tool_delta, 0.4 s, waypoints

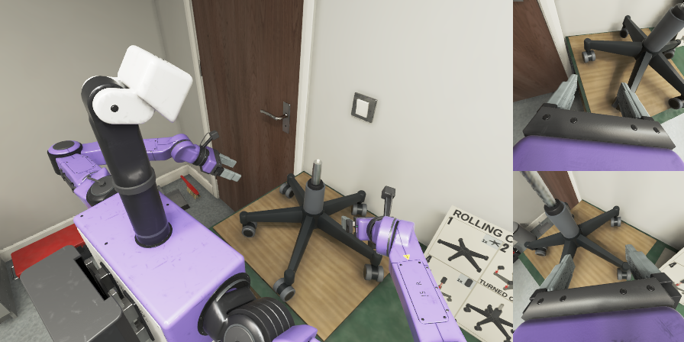R 271 626 568, 3 62 78, 100 -1 -3, 94. L -101 678 874, 77 61 20, 25 0 -97, 75. Base. Camera 904, -2 62 79, 100 3 0

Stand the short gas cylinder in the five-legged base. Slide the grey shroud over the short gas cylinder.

R441503502488501510500 L500500500500500500500
